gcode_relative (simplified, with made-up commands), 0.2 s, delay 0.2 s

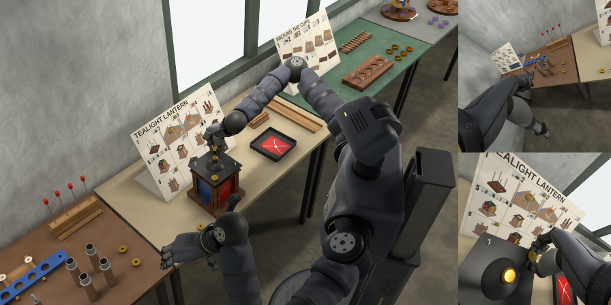R 547 -218 188, 0 0 -100, 76 -65 0, 17, tips 15 30 125, 24 62 125, 7 62 125, -10 42 57, -22 41 51. L 442 344 348, 0 0 -100, -100 0 0, 96, tips 15 12 123, 21 -106 124, 4 -106 125, -13 -107 122, -28 -104 102. Base. Camera 205 870 1287, 18 -69 -70, -97 -26 0

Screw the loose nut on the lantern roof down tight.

T1 G91 G1 X-0.3 Y-0.1 Z-0.5 A-0.1 B0.0 C-23.3 S2.8
